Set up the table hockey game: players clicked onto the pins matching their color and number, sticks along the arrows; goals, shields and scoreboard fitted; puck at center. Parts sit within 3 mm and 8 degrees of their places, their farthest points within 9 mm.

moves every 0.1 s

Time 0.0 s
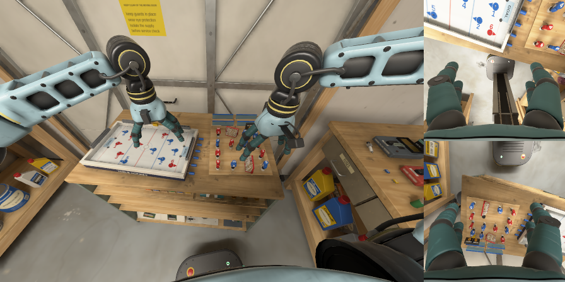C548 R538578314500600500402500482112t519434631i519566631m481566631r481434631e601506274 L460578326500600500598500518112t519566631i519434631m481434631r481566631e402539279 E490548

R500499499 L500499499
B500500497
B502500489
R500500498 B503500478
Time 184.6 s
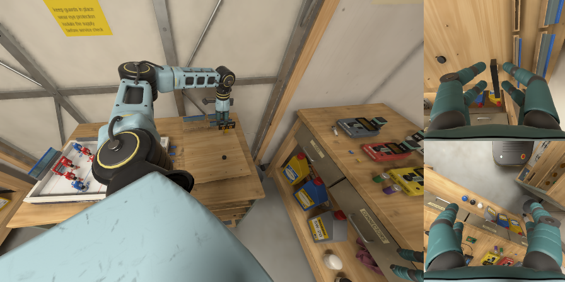C550 R593578236500600500440500580112t519434631i519566631m481566631r481434631e585505162 L514621386499600499491500600026t519521631i519479631m481479631r481521631e451550347 E553550

L524504502501489499500e523497505
hold
hold
L499500499
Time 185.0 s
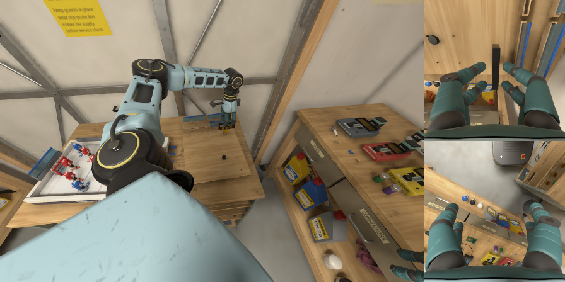C550 R593578236500600500440500580112t519434631i519566631m481566631r481434631e585505162 L520622387500600500482500598026t519521631i519479631m481479631r481521631e457549348 E553550

hold
hold
L499509500
L499517501500501500500
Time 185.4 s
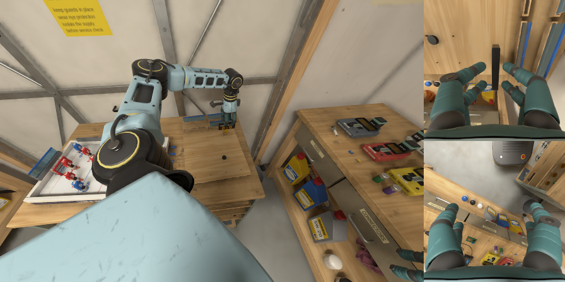C550 R593578236500600500440500580112t519434631i519566631m481566631r481434631e585505162 L520622387500600500482500598026t519521631i519479631m481479631r481521631e457549348 E553550

L499520501
L499517500
hold
L499504499
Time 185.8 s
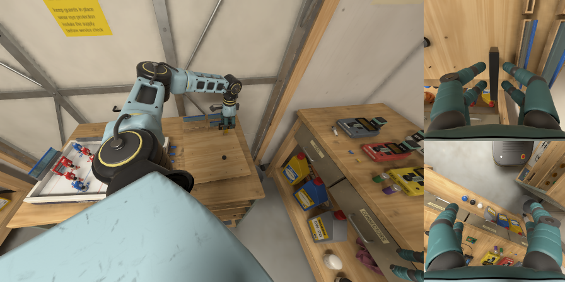C550 R593578236500600500440500580112t519434631i519566631m481566631r481434631e585505162 L520629388500600500483500598026t519521631i519479631m481479631r481521631e458551348 E553550

hold
hold
hold
Lt500496500i500504500m500505500r500495500
hold
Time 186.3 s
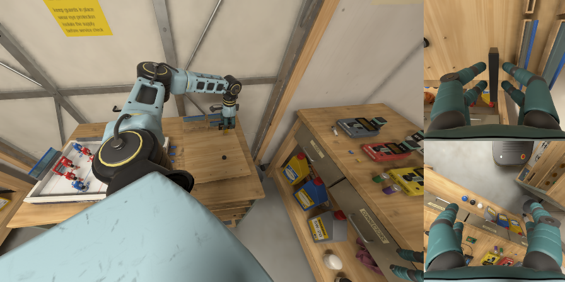C550 R593578236500600500440500580112t519434631i519566631m481566631r481434631e585505162 L520629388500600500482500598023t519519631i519480631m481481631r481519631e458551348 E553550

L500499498t500496500i500504500m500505500r500495500
Lt500496500i500504500m500505500r500495500
Lt500496500i500504500m500505500r500495500
Lt500496500i500504500m500505500r500495500
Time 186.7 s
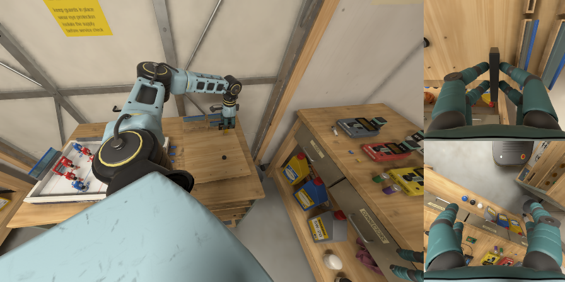C550 R593578236500600500440500580112t519434631i519566631m481566631r481434631e585505162 L520629388500600500482500598013t519514631i519485631m481486631r481514631e458551348 E553550

Lt500496500i500504500m500502500r500498500
Lt500500501i500502500m500500499r500500499
Lt500492496i500514494m500515493r500485493
Lt500482491i500527485m500529484r500471484
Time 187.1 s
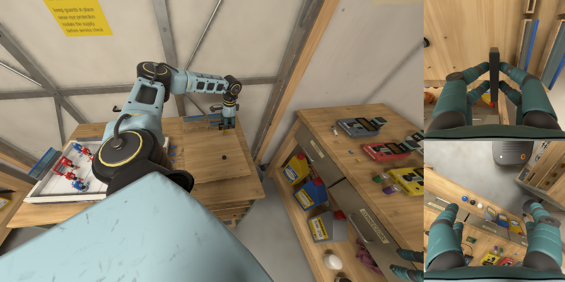C550 R593578236500600500440500580112t519434631i519566631m481566631r481434631e585505162 L520629388500600500482500598009t519512631i519487631m481487631r481513631e458551348 E553550

Lt500475485i500535476m500537475r500463475
Li500534477m500536476r500464476
L500493499t500478487i500534478
L500482499
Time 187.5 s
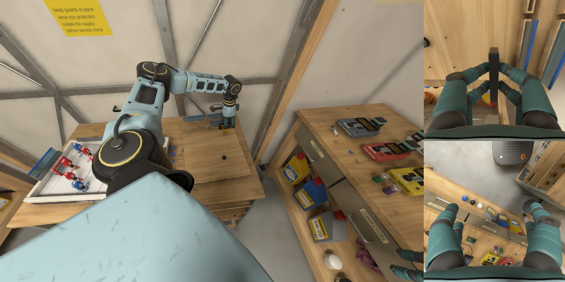C550 R593578236500600500440500580112t519434631i519566631m481566631r481434631e585505162 L520629388500600500482500598007t519511630i519488630m481488630r481511630e458551348 E553550

L497471499
L493466498
L479465496
L459468493500501500500
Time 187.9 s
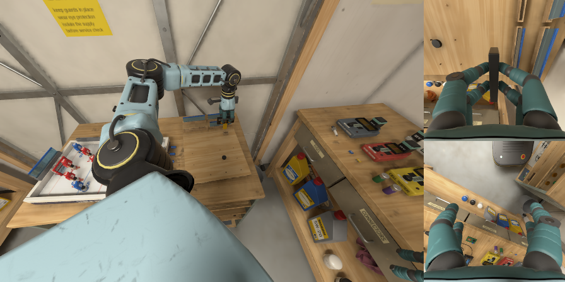C550 R593578236500600500440500580112t519434631i519566631m481566631r481434631e585505162 L518619388500600500482500598007t519511630i519488630m481488630r481511630e454549347 E553550

L441474490500502500500
L428482489
L422488488499502500500
L421492488499502500500e443520461
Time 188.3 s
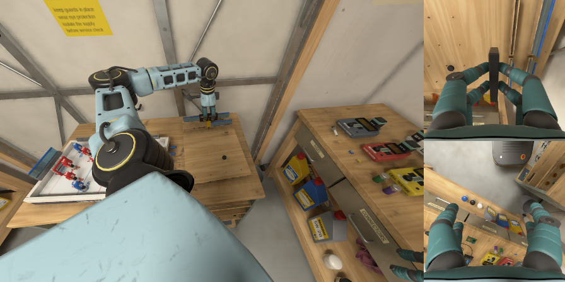C550 R593578236500600500440500580112t519434631i519566631m481566631r481434631e586505162 L493611384501600501485500599007t519511630i519488630m481488630r481511630e434552339 E553550

L421494487499503501500
L421495487
L420496487500502501500
L419495487500502501500e465518452
